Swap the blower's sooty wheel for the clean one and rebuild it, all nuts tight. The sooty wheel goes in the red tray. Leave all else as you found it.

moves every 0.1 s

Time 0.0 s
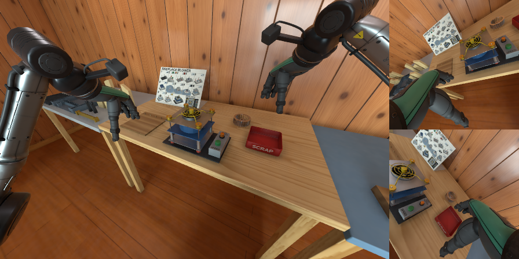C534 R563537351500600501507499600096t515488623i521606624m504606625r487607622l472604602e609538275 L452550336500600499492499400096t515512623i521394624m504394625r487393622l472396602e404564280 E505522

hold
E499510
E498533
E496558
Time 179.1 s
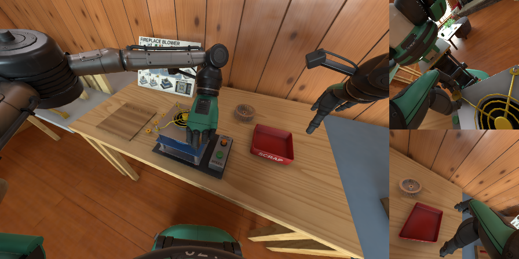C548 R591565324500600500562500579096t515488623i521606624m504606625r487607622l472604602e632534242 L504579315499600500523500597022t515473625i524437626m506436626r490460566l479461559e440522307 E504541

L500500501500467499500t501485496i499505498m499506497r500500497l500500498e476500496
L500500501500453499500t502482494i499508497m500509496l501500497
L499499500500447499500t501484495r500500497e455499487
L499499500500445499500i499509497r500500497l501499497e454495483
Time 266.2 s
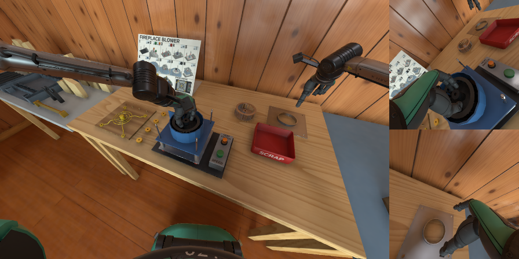C549 R621584375500600500568500574096t515488623i523602625m506607625r490540566l479539560e619532272 L495584339499600500436499424033t515478624i524429626m506429626r490460566l479461559e407505289 E504541

L500499501500536499500
L500499502500534499500e488526501
L499500502500534499500
L499501501500535500500
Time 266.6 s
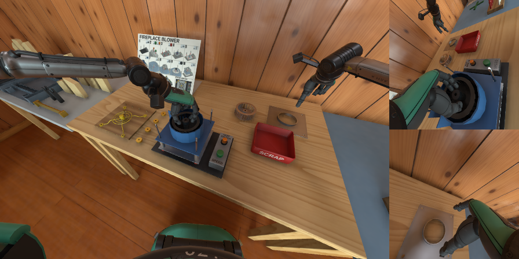C549 R621584374500600500568500574096t515488623i523602625m506607625r490540566l479539560e619532272 L495584339499600500408499460033t515477624i524429626m506429626r490459566l479461559e403514289 E504541

L500500501500536500500
L500500500500543501500e515520516
L500500500500550501500
L501500500500555500500
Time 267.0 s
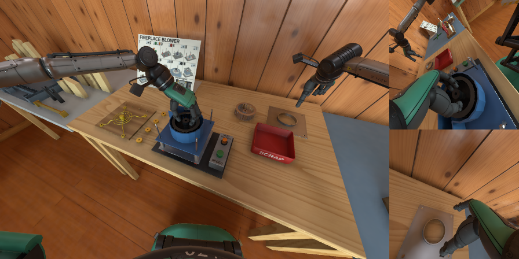C549 R621584375500600500568500574096t515488623i523602625m506607625r490540566l479539560e619532272 L495584339499600501402499522033t515477624i524429626m506429626r490459566l479461559e408523295 E504541

L501501500499559501500e546511526
L501501500500560502500
L501500500500560502500e556501520
L500500499500560502500
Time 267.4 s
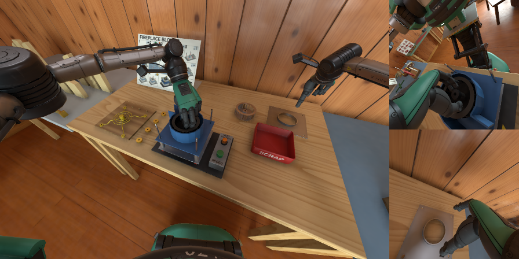C549 R621584374500600500568500574096t515488623i523602625m506607625r490540566l479539560e618532272 L495584339501600500465500594033t515477624i524429626m506429626r490459566l479461559e429527305 E504541

L500499499501558502500
L500500500500540502500e534497505
L500500501500517502500
hold
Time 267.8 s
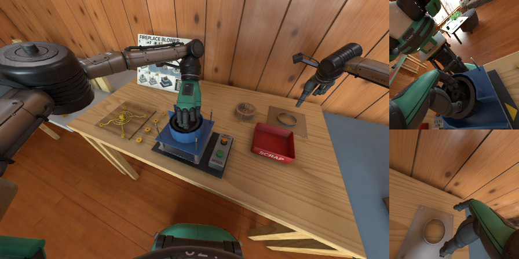C549 R621584375500600500568500574096t515488623i523602625m506607625r490540566l479539560e618532272 L495584339501600499512501599033t515477624i524429626m506429626r490459566l479461559e442527308 E504541

L499500500
hold
hold
Lt500495500i500506500m500505500
hold
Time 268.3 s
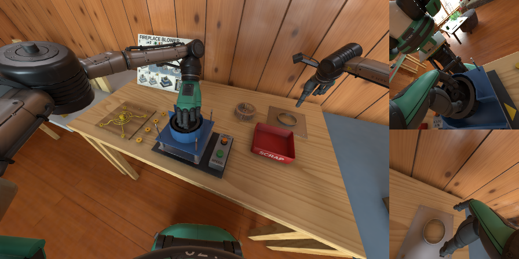C549 R621584375500600500568500574096t515488623i523602625m506607625r490540566l479539560e618532272 L495584339500600500512500599031t515477624i524431626m506430626r490459566l479461559e443526308 E504541

L499499499501499500500t500495500i500506500m500506500
Lt500496500i500506500m500506500
L500500500500499500500t500496500i500506500m500506500
L500500500500497500500t500496500i499502500m500501500
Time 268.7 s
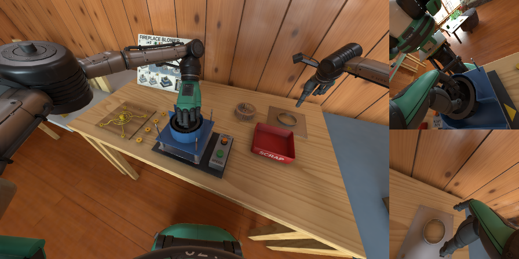C549 R621584375500600500568500574096t515488623i523602625m506607625r490540566l479539560e619532272 L495584339500600500510500599019t515471625i525437626m506437626r490459566l479461559e442526308 E504541

L500500500500491500500t500494498i499504498m500504498
L500500501500482500500t501486496i498508497m500507496r500500497l500499498
L500500501500465499500t502484495i498510497m500509496l501500497e474501496
L500499500500449499500t502484495i498510497r500500497l501500497
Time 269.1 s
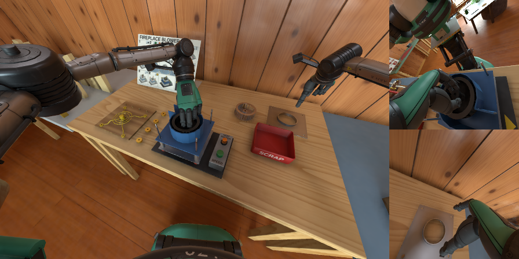C549 R621584375500600500568500574096t515488623i523602625m506607625r490540566l479539560e618532272 L495584339499600501471499596017t515469624i524437626m506437625r490459563l479461557e436527307 E504541

L499499500500441499500t502483494i498511496m500510496r500500497l501500498e448499486
L499499501500440498500i498511496r500500497l500500498
L499499501500440498500r500500497l500500498e448493476
L499499501500441498500r500500497l500500498
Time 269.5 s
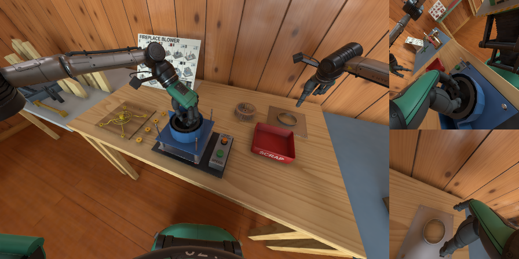C549 R621584374500600500568500574096t515488623i523602625m506607625r490540566l479539560e619532272 L495584339499600500412499548017t516469624i525438625m507437625r490460560l479461555e414525299 E504541

L499499501501446498500e465482475
L499499501501451498500r500499497l500499498
Re500498500 L500498501501456498500e486471483
L500498501500461499500
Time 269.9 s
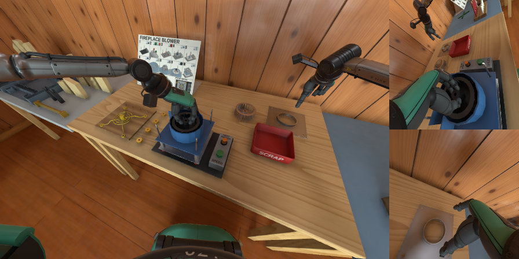C548 R621584375500600500568500574096t515488623i523602625m506607625r490540566l479539560e618532272 L495585339500600500403500476017t516469624i525438625m507438625r490459557l479460552e403517290 E504541

L500498501500465499500
L499499500500467499500m499509496r499499499l500499499e504480495
L499499499500466500500e502497500
L500499500500463500500e500515506
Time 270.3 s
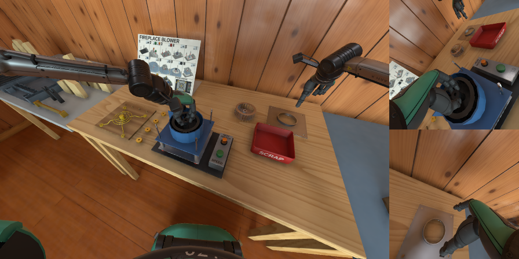C549 R621584375500600500568500574096t515488623i523602625m506607625r490540566l479539560e618532272 L495584339499600500432499427016t516469624i525438625m506438625r490458556l478459551e404509288 E504541

L500499501500461499500e503523511
Re500499500 L500499500500454499500e514516516
L500500500500446500500
L500500500500442500500e544497526
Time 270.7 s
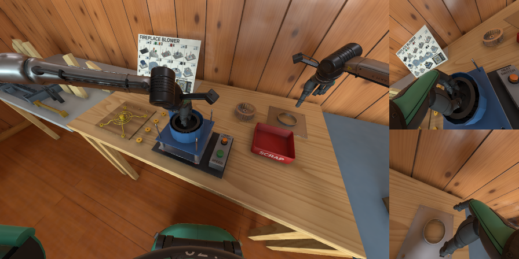C549 R621584375500600500568500574096t515488623i523602625m506607625r490540566l479539560e619532272 L495584339500600500498500400016t517469624i525438625m506438625r490458556l478459551e410515295 E504541

L500500500500441500500e551495525
L500500500500440500500e553493521
L500501500499440500500t500482494m500507497r500499499l500499500e551499517
Re500501500 L500500500499440500500e551492510
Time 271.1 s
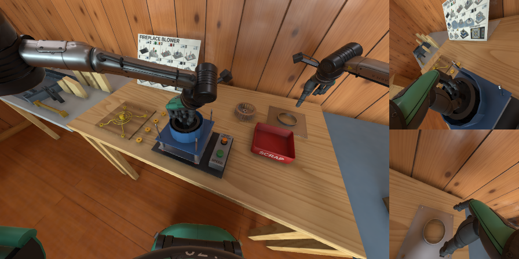C549 R621584374500600500568500574096t515488623i523602625m506607625r490540566l479539560e618531272 L494584339501600500576500435016t516470624i524438625m506439625r490458556l478458551e431513304 E504541

Re500501499 L500501499499441500500e550483503
L500498499499458500500e534484499
L500497500499481500500
L499497500
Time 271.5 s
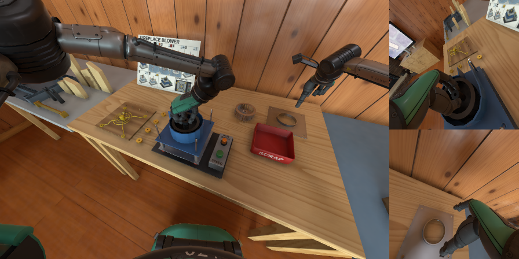C549 R621585375500600500568500574096t515488623i523602625m506607625r490540566l479539560e618532272 L494584339500600500598500480016t515470624i524438625m506438625r490457556l478458551e445509305 E504541

L499497499
L500497499
L500498500
hold
hold
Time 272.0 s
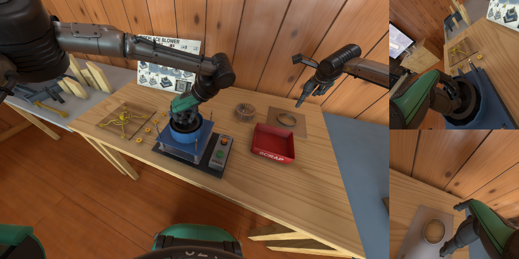C549 R621585375500600500568500574096t515488623i523602625m506607625r490540566l479539560e618532272 L495583339500600500598500479016t515470624i524438625m506438625r490457556l478458551e445509305 E504541

hold
Rm500497500
Ri498504499m499477498
Ri495504499m499449480
Ri493503499m500446461
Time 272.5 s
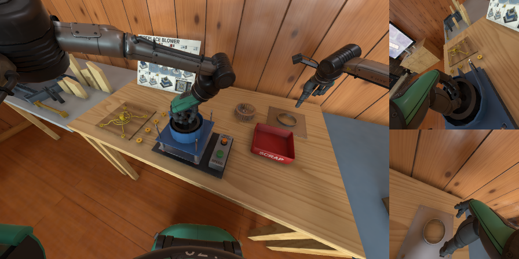C549 R621585375500600500568500574083t515488623i520606624m505567615r490540566l479539560e618532272 L495583339500600500598500479016t515470624i524438625m506438625r490457556l478458551e445509305 E504541

Ri494500499m501464458
Rm501487473
hold
Rm500498493
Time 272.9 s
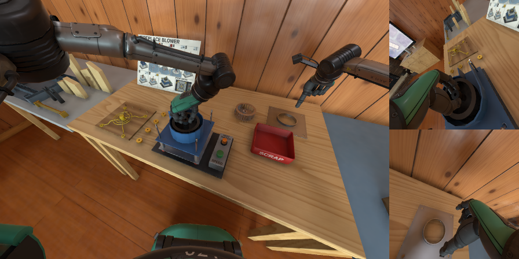C549 R621585375500600500568500574072t515488623i515605623m506544579r490540566l479539560e618532272 L495583339500600500598500479016t515470624i524438625m506438625r490457556l478458551e445509305 E504541

Rm500499495
R499499500t500501501i500495502m500500496 L500499499
R494498498500499500500t500507501i500486502 L500494499500501500500
R487495496500497500500t500512501i500483501 L500487500500502500500
